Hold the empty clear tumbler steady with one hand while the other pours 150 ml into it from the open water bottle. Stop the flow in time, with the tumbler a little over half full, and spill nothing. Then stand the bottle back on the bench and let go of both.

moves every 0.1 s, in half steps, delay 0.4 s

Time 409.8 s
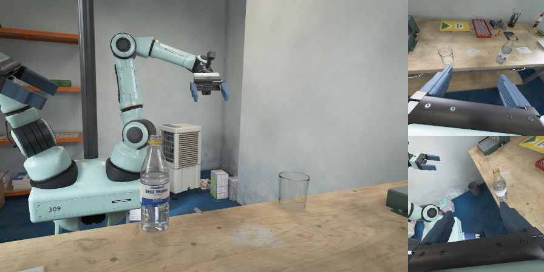C510 R417508405581547534524525406094e339470453 L507509485517551416402505483094e425466521

hold
R505504498 L507506495
R514510496498500499500 L518516489500498500500
R525518491496500495500 L535530478
R537526486494500494500 L552544469499496502500
R546532482492500493500 L570556461499496502500
R557538477491500492500 L584566456499494502500
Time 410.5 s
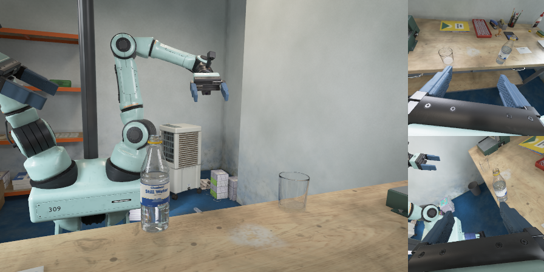C510 R418509405581547534524525406094e340471453 L508509485518551416402505483094e426466521

R564542472491500492500 L596572451499494502500
R570546468490500490500 L602574449499492502500
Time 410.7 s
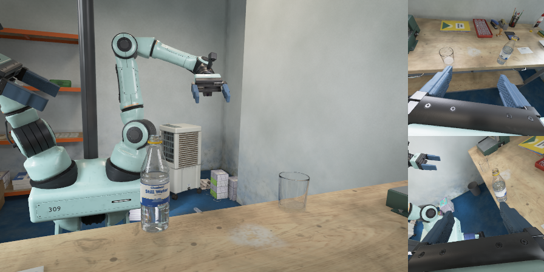C510 R419510405582547533525524406094e341471452 L510511484518551416402505482094e429465521

R575550464488500489500 L604576448499492502500
R577552465488500489500 L605578447499492502500
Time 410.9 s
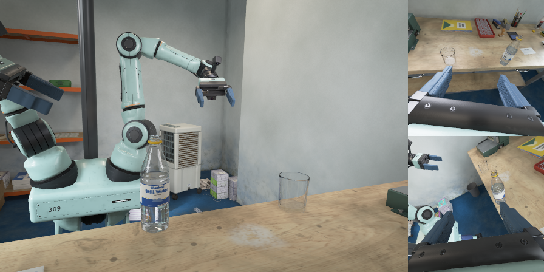C510 R423512403582546533525521406094e343471450 L516515481518551416402504481094e435464521

R578554468488500489500 L604580446499492502500
R577556472488500489500 L603582443499492502500
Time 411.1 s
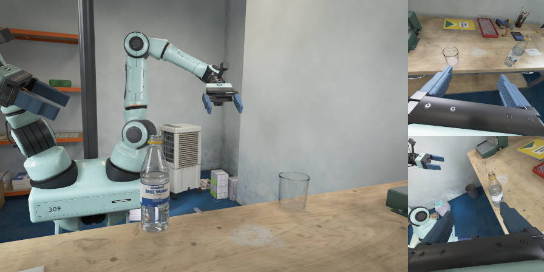C510 R428515401583545531526518405094e346471446 L523521477519551416402504480094e444464521

R576556478488500489500 L597584442499492502500
R571554484489500491500 L590584441499492502500
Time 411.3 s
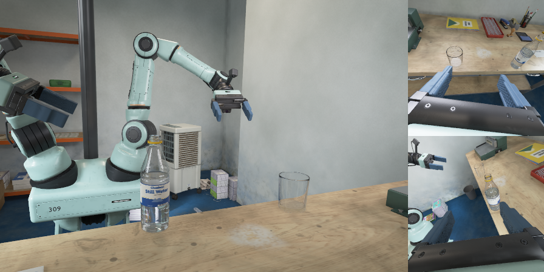C510 R434519399585544530527515405094e350473442 L531526473521551416403503478094e453465519

R562550491491500492500 L577582440499492502500
R554544498491500492500 L564576442
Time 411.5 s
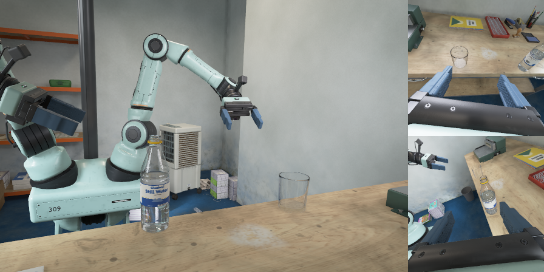C510 R440523396586542529527511404094e354474439 L539533469522551417403502476094e463467518

R542538503 L547566448499494502500
R532530504494502494500 L533554457
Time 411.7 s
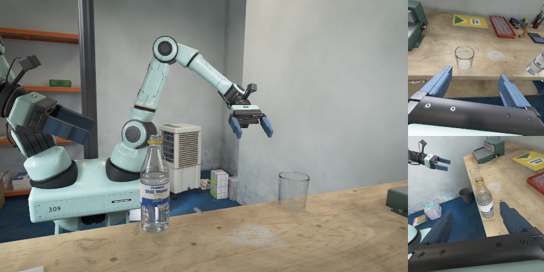C510 R446528394587540528528507404094e358476435 L546539464523551417403502475094e472470515

R523522504 L519538470
L510522483
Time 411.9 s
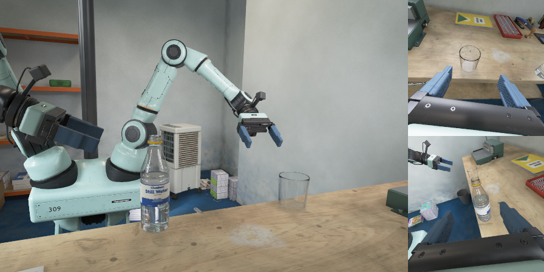C510 R450531394588539527528504404094e361477433 L552545460524551417404501473094e478473513

hold
R502502501
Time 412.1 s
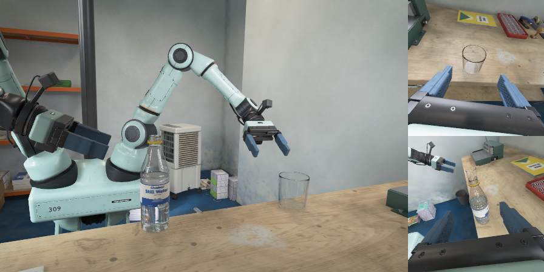C510 R454534394588538527528502404094e362478432 L556550456525551417404500472094e483476511

hold
hold
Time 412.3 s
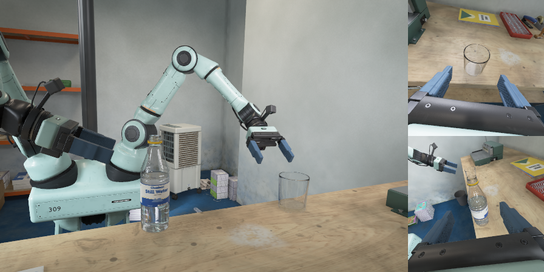C510 R456536394589538526527500404094e363478431 L557553453525551418404500471094e485477510

R502502501 L501502498
R508512502 L503506490
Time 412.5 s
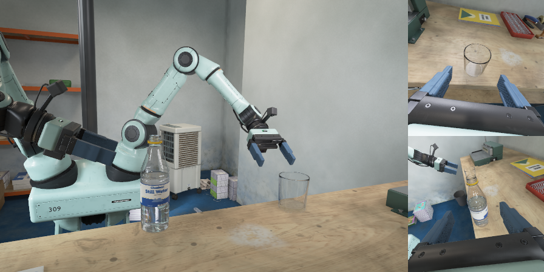C510 R456536394589538525527500404094e363478431 L558554453525551418404500471094e485477510

R518528505 L507514479
R532546509 L512524463
R543560513 L517534450
R557574516 L520540436
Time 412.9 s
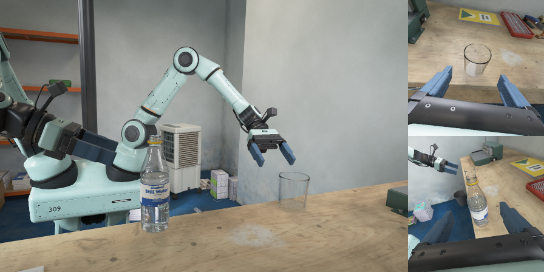C510 R456537394589538525527500404094e363478431 L558554453525551418404500471094e485477509

R569580520 L523546426
R579580523 L522546423
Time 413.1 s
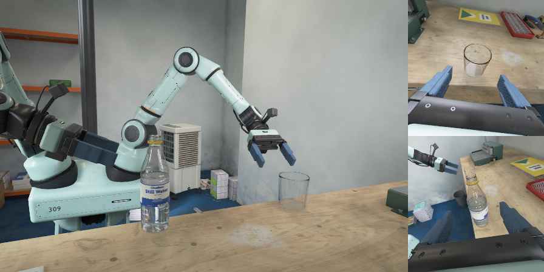C510 R457539395589538525527500404094e365479430 L558555451525551418404500471094e487478509

R581570523 L522546428
R577556522 L519540437
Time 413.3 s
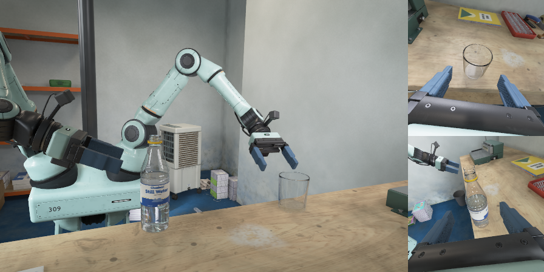C510 R461543396589538525527500404094e368481428 L559558447525551418404500471094e489480507

R567542519 L517534445
R555530517 L513526457
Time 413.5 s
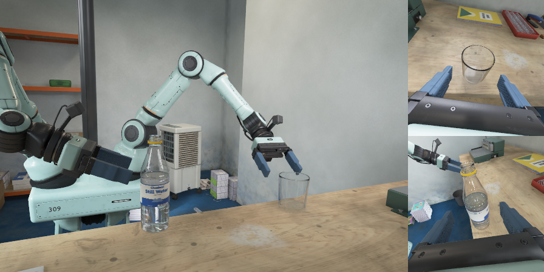C510 R466549397589538526527500404094e372484425 L561561442525551418404500471094e493483504

R543520513 L511520465
R529512509 L507514479
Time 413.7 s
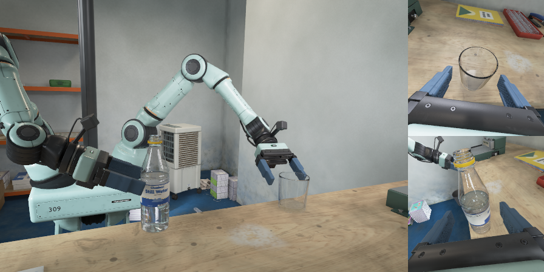C510 R472555399589537526528500404094e377487423 L563565436525551418404500471094e496486502

hold
hold
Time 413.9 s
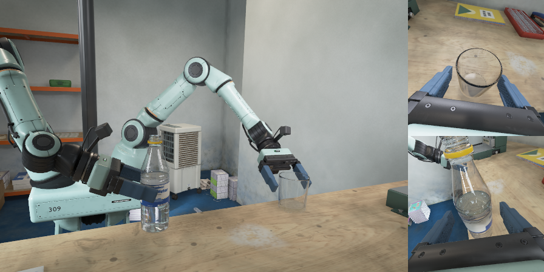C510 R478558400589538526527500404094e380489421 L564567432525551418404500471094e497488500

hold
hold
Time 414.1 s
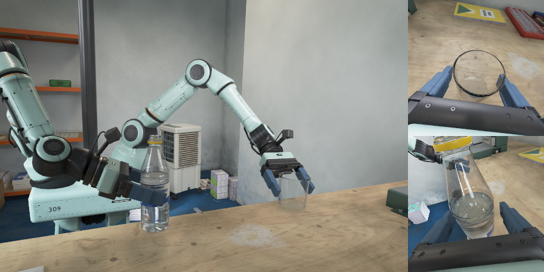C510 R481560401589538526527500404094e382491421 L565569429525551418404500471094e499490499

R500500500500500500493 L500500500500500500493
hold
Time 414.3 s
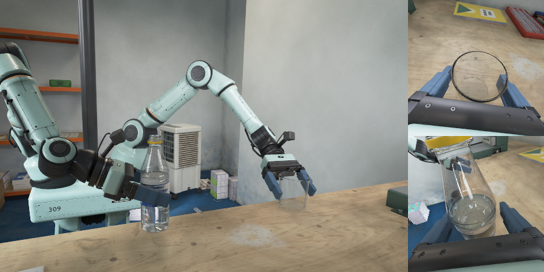C510 R482560402589538525527500404094e383491421 L565569428525551418404500471094e499490498

L500500500500500500493
R500500500500498500493
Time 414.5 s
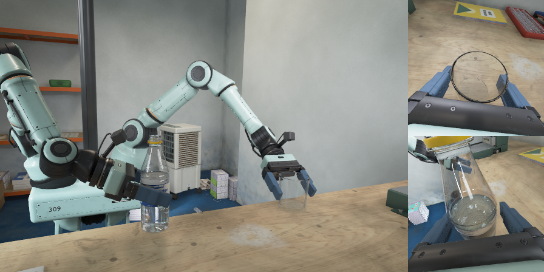C510 R482560402589538525527500404094e383491421 L565569428525551418404500471094e499490498

L500500500500500500493
R500500500500500500493
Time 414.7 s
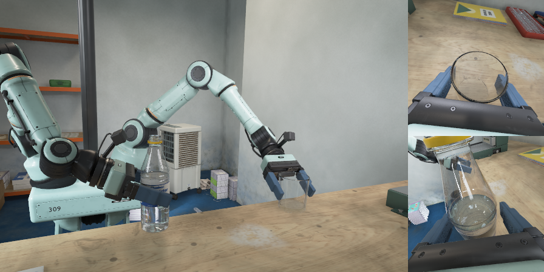C510 R482560402589538525527500404087e383491421 L565570428525551418404500471087e499490498

hold
R500500500500500500493
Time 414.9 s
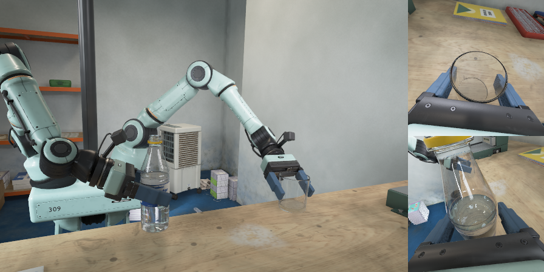C510 R482560402589538525527500404080e383491421 L565570428525551418404500471081e499490498

hold
R500500500500500500493
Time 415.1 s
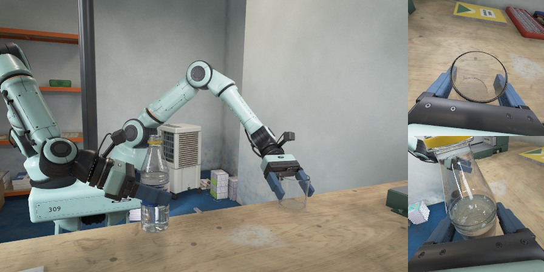C510 R482560402589538526528500404073e383491421 L565570428525551418404500471081e499490498

hold
hold
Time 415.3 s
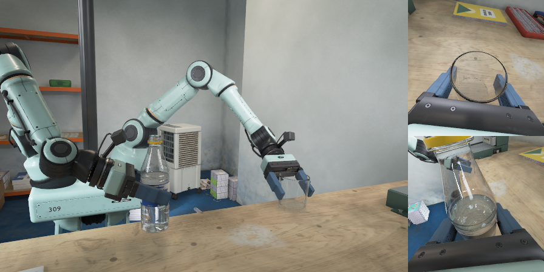C510 R482560402589538526527500404068e383491421 L565570428525551418404500471080e499490498

R500498500 L500498500
R504486500500500500493 L498486499
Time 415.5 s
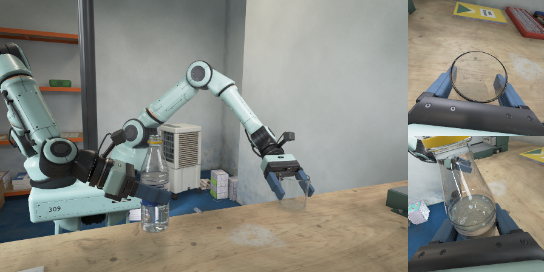C510 R482560402589537526528500404066e383491421 L565570428525551418404500471080e499490498

R512472500498500499504 L494470499
R527456497490500501500 L481454496500508500500
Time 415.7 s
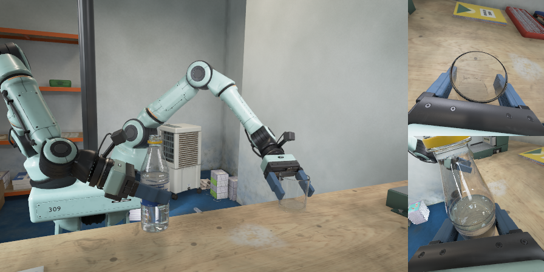C510 R482560402589538526528500404066e383491421 L565570428525551418404500471080e499490498

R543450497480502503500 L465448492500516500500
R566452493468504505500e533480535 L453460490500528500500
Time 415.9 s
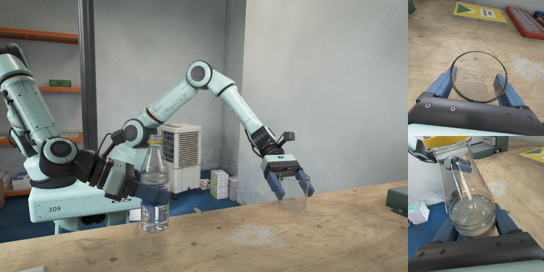C510 R482560402589538526527500404066e383491421 L565569428525551418404500471080e499490498

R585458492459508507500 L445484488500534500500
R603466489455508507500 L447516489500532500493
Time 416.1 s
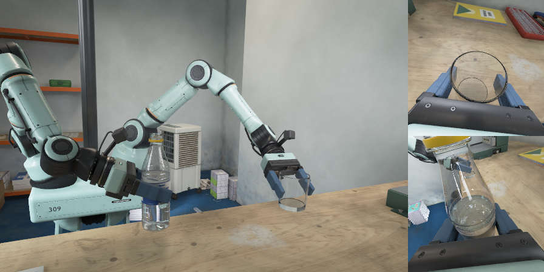C510 R484558402589538525528499404066e383490422 L565567428525551418404500471080e497488499

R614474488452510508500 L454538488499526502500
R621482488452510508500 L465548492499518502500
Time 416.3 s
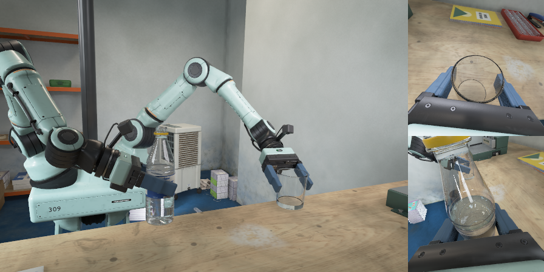C510 R488554401589541522527493404066e384489424 L561563427520551416403500477083e496486500

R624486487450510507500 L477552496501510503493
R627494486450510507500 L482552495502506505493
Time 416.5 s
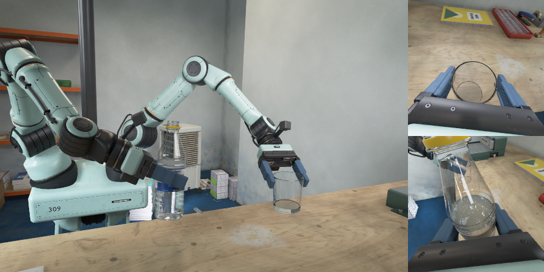C510 R495551401588545515525483405066e389488427 L557562426513551415401501486085e496486500

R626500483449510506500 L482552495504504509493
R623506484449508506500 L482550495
